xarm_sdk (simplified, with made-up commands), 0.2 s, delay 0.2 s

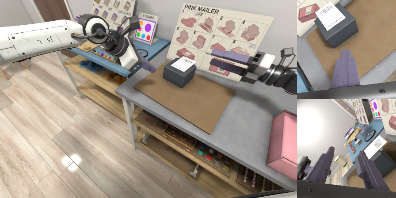R 571 -337 979, 73 68 -5, 31 -39 -87, 54. L 584 -93 942, 26 -64 -72, -96 -21 -16, 0. Base. Head -9 49. Camera 147 -12 1265, 65 -10 -75, -15 -99 0
right.set_servo_cartesian([570.8, -337.2, 979.0, -93.1, -29.7, -45.8])
right.set_gripper_position(361)
left.set_servo_cartesian([584.0, -92.6, 942.1, -167.2, -42.0, -86.4])
left.set_gripper_position(0)
base.move(0.0, 0.0, 0.0)
head.move(-8.6, 48.7)

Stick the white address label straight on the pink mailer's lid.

right.set_servo_cartesian([605.5, -350.4, 960.0, -93.1, -29.7, -45.8])
left.set_servo_cartesian([583.9, -92.8, 942.1, -167.2, -42.0, -86.4])
left.set_gripper_position(1)
base.move(-0.1, 0.0, 0.0)
